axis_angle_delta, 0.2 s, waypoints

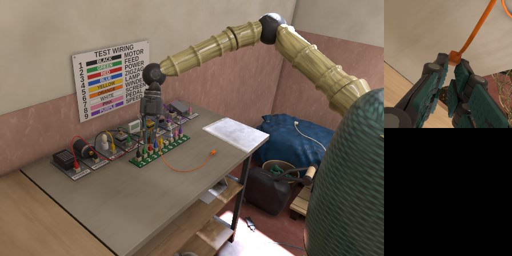R 773 -40 178, -17 39 -90, -87 -49 -4, 12. Base. Camera 238 750 773, 36 -79 -50, -89 -46 7

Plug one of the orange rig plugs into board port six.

position: 0.4 -3.0 -0.2; rotation: -0.56 -0.57 0.61 9.9; gripper: 0.0
base: 0.0 0.0 0.0
